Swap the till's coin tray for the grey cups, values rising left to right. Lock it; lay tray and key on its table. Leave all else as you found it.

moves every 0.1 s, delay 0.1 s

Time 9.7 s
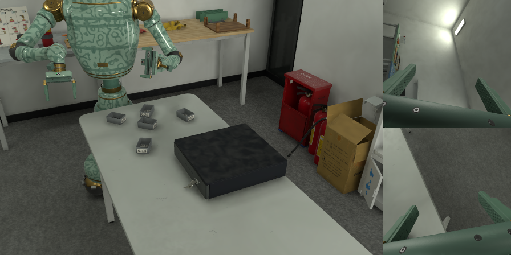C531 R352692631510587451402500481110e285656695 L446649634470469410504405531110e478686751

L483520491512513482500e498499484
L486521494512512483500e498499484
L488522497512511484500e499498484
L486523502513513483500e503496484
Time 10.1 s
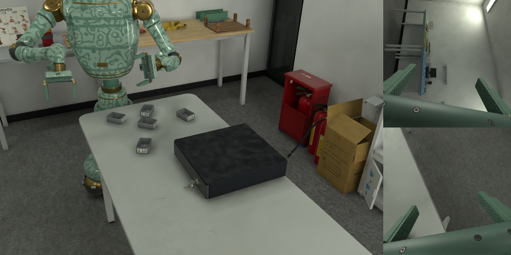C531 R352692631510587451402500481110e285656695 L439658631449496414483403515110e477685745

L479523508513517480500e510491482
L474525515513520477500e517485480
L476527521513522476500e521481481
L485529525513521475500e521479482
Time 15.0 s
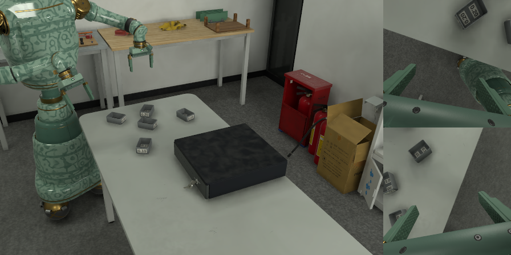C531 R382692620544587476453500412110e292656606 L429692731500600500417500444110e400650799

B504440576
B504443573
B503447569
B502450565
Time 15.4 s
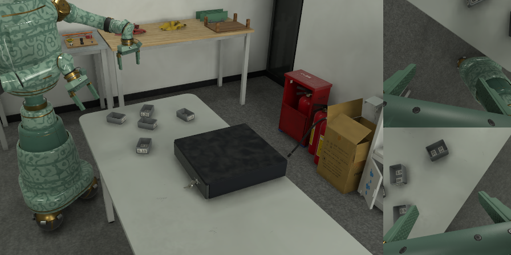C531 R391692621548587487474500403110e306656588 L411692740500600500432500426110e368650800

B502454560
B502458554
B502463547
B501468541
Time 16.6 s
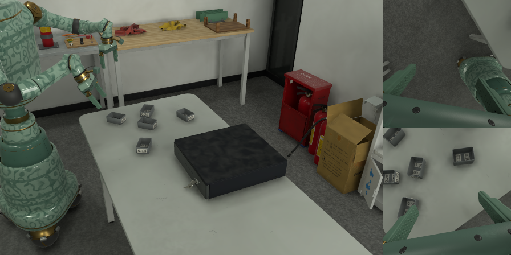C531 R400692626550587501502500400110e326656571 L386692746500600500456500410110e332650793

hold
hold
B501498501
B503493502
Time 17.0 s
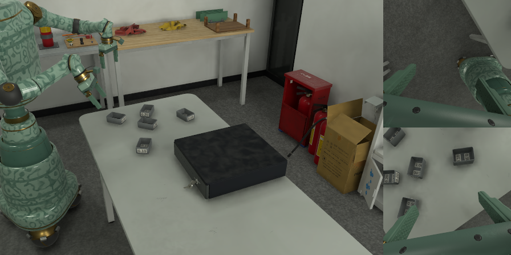C531 R401692626550587501502500400110e326656571 L386692746500600500456500410110e332650792

B506488504
B509484506
B511479508
B513474509
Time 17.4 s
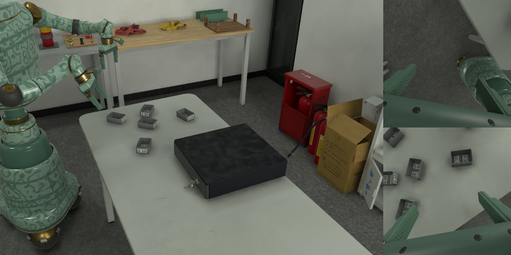C531 R403692622550587502504500400110e330656565 L387692742500600500457500410110e332650786

B515470511
B517467512
B519463514
B521459515
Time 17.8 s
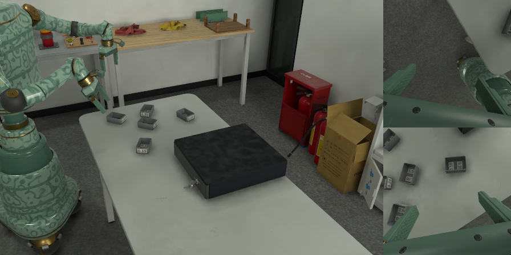C531 R410692612550587503507500400110e339656552 L390692731500600500460500408110e333650773

B523455516
B524452517
B526449519
B527447520
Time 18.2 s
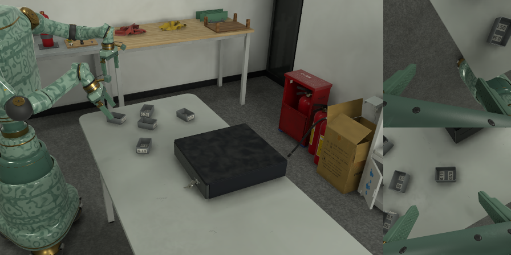C531 R420692598550587506512500401110e353656534 L394692716500600500465500406110e335650754

B528446520
B529444520
B530442521
B531441521
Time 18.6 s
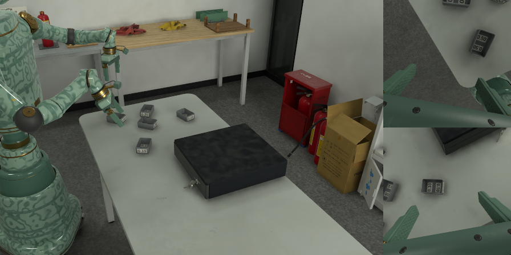C531 R433692582549587509518500402110e371656514 L400692698500600500471500404110e339650733

B531441521
B531441522
B531441522
B530441521
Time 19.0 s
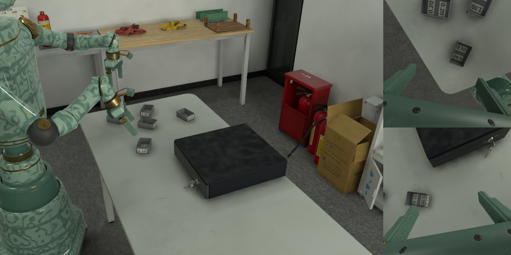C531 R449692566548587512525500403110e391656493 L408692679500600500477500403110e345650710

B529442521
B529444521
B529446520
B527448519
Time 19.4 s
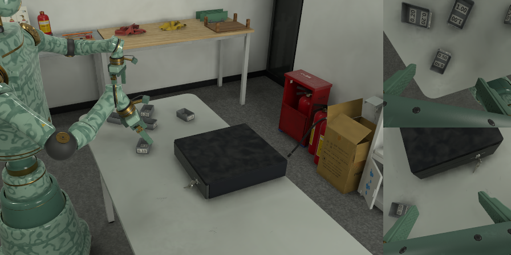C531 R464692551547587515531500405110e411656475 L416692661500600500483500401110e352650688

B525450518
B524453517
B523456516
B521459515
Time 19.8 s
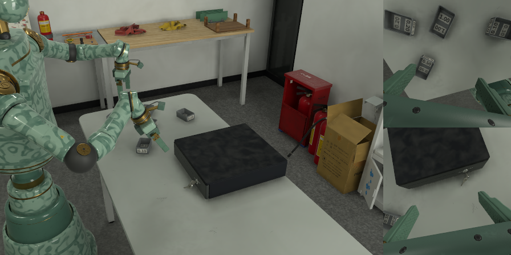C531 R478692539547587518536500407110e429656461 L425692647500600500489500401110e358650670

B519463513
B517467512
B514471510
B512475509
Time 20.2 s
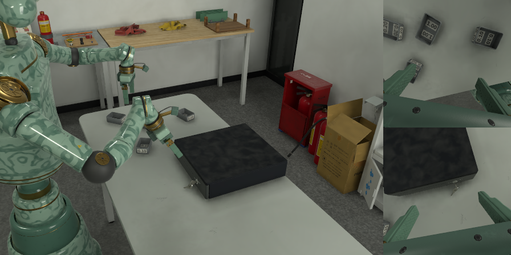C531 R489692531546587520539500408110e442656451 L431692636500600500493500400110e364650658

B510480507
B508485506
B505489504
B503494502
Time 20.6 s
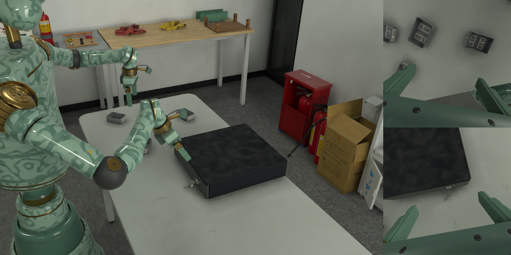C531 R495692527545587521541500409110e448656447 L435692631500600500495500400110e366650652

hold
hold
hold
hold
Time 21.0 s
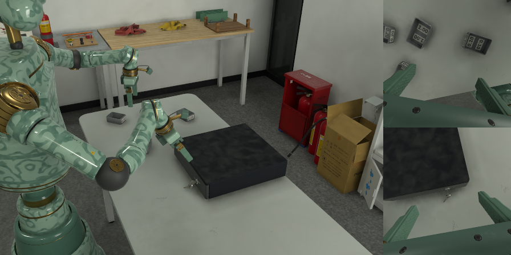C531 R496692526545587521542500409110e449656446 L435692630500600500495500400110e367650652

hold
R500502500 L500502500e500496503
R500509500e499512501 L500508500e501490508
R500517500e499523502 L500516500e501492511
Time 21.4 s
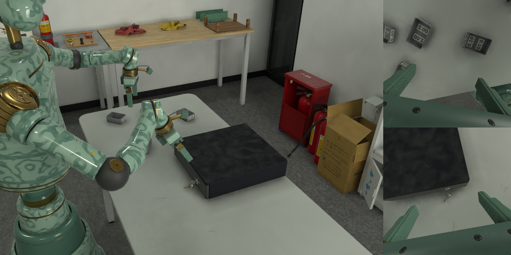C531 R496693526545587521541500409110e449658446 L435693630500600500495500400110e367649653

R500524500e500530502 L500523500e501500510
R500526500e500532501 L500526500e502507508
R499524500500500500500e501530501 L500523500e502510506
R499519500e502527501 L499519500e502511505
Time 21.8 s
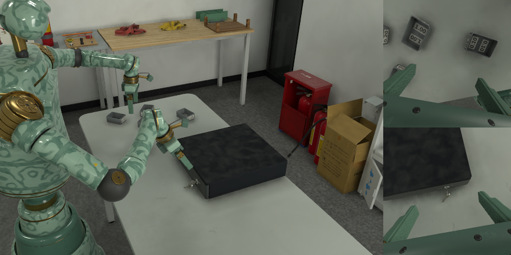C531 R496704526545587521542500409110e449671447 L435704630500600500495500400110e368651657

R500512499e504524501 L499513500e501510505
Re503515501 Le501503504
R500499500
hold
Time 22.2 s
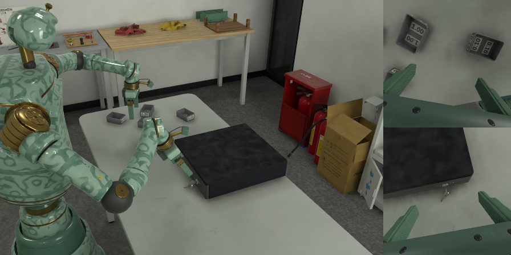C531 R496708526545587521542500409110e450678447 L436708631500600500495500400110e368653659

hold
hold
R499507500500500500460
R498513500500501500460
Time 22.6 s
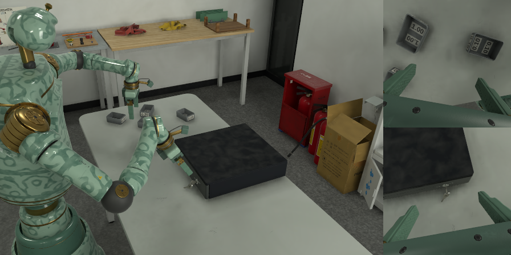C531 R496708526545587521541500409110e449678447 L435708630500600500495500400110e368653658

R497520501500501499460
R496525502500501499460
R496523502500501500460
R497516502500500500487
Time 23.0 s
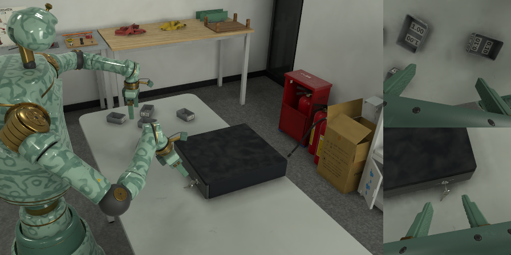C531 R494718527546587520540500408028e446682448 L435708630500600500495500400110e368653658

R498508501
hold
hold
R500499499
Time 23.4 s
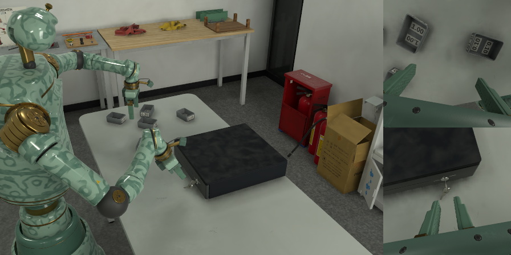C531 R494721527546587520540500408026e446683448 L435708630500600500495500400110e368653658

hold
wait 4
R507506503
R515513507500501500500
R520520509
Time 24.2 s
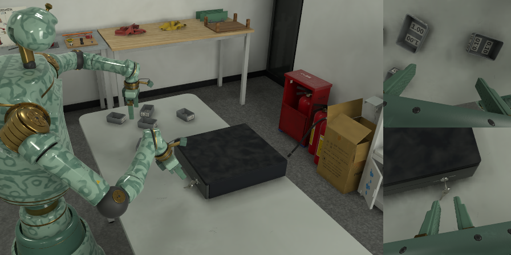C531 R496723528546587520540500408026e446684450 L435708630500600500495500400110e368653658

R522524510
R518523508501500500500
R511518505
R505510502
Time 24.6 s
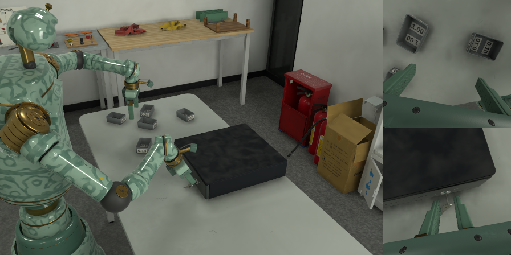C531 R504732532546587520539500408026e446685456 L435708630500600500495500400110e368653658

hold
hold
R499499500500500500474
hold
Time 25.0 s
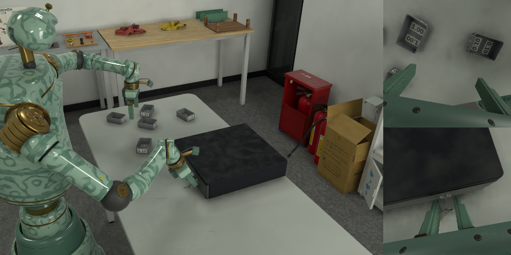C531 R505734532546587520539500408026e446685457 L435708630500600500495500400110e368653658

R500500500
hold
hold
hold
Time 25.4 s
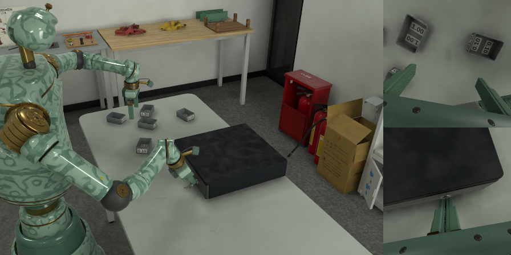C531 R505734532546586520539500408001e446685457 L435708630500600500495500400110e368653658

R501500500
R503500501
R504501501503500501500
R503501501506500503500
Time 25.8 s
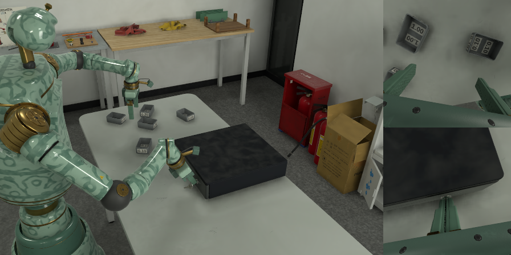C531 R506734532545586521539502408001e446685456 L435708630500600500495500400110e368653658

R502501500510500505500
R502501500514500506500
R501501500516500507500
R501501500517501507500
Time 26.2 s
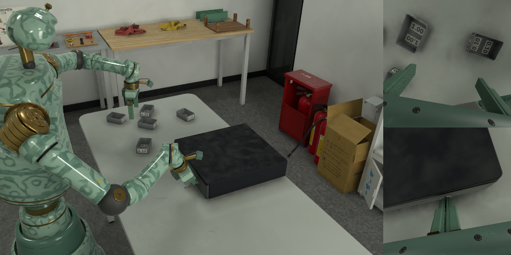C531 R506734532538584538539523411001e445685451 L435708630500600500495500400110e368653658

R500501500516501507500
R500501499516500507500
R500501499516500507500
R499501499516500508500
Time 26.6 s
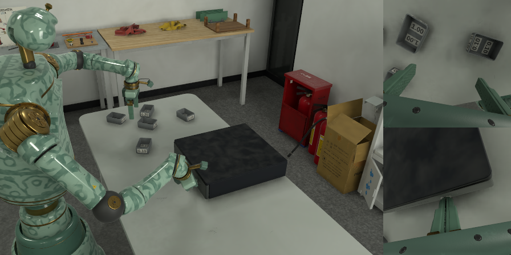C531 R506734532530576558535548420001e442686445 L435708630500600500495500400110e368653658

R499501499516500508500
R498501499516501508500
R498501499516501507500
R498501499516500507500
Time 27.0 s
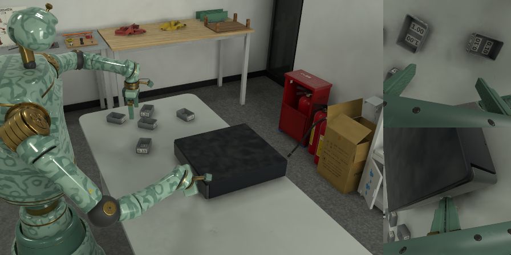C531 R506734532523562575528570434001e439689444 L435708631500600500495500400110e368653658

R498501499516500508500
R498501499516500508500
R498501499515500507500
R499501499514500507500
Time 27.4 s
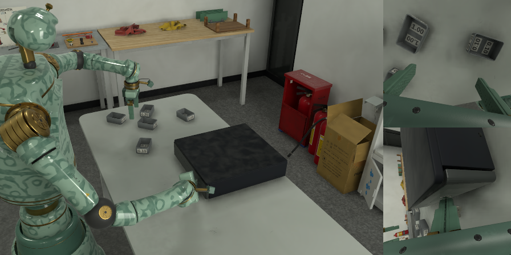C531 R506734532517543588520586454001e435693447 L435708631500600500495500400110e368653658

R499500499512500506500
R503500500509501504500
hold
R504500501501501500500
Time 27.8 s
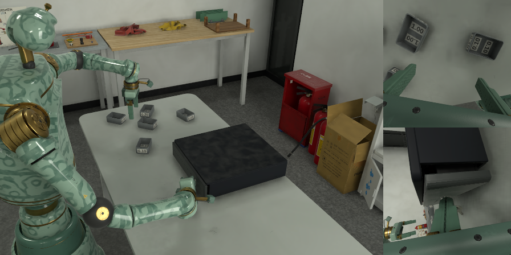C531 R504734532514532594515593466001e434695450 L435708630500600500495500400110e368653658

hold
hold
R504500501497501499500
R502500500493501497500
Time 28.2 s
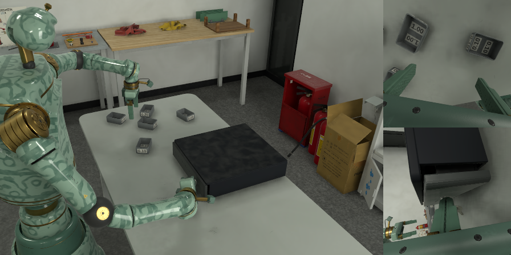C531 R504734532514534593515592464001e434695450 L435708630500600500495500400110e368653658

R497500498489501495500
R492500496486501494500e501491476
R486500493485500493500e500488472
R480500491485500493500e499487471
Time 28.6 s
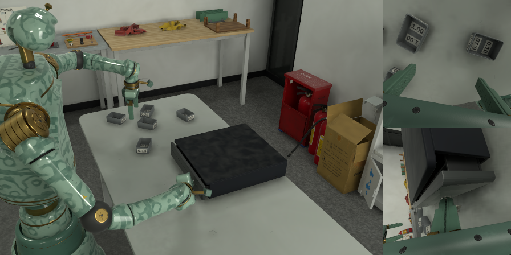C531 R500734530518550585522582447001e434691440 L435708630500600500495500400110e368653658

R475500490484500492500
R471501488484499493500
R469501488484499493500
R469501488484499493500
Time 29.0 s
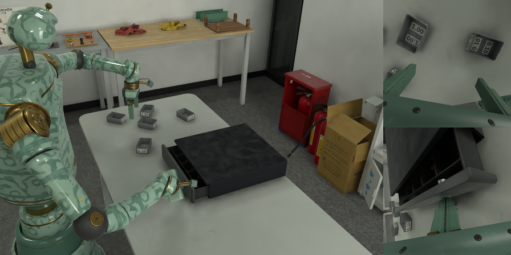C531 R489734525525567570531563428001e432687429 L435708630500600500495500400110e368653658

R470501488484499494500
R471501489484499494500
R475501491484499493500
R479501493484500493500
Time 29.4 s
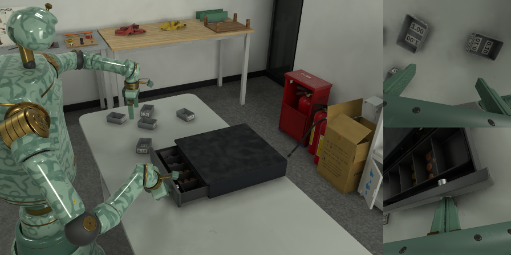C531 R477734520533579551536540416001e429687426 L435708630500600500495500400110e368653658

R484501495484500494500
R489501497484499494500
R494501499484499494500
R498500501485499494500
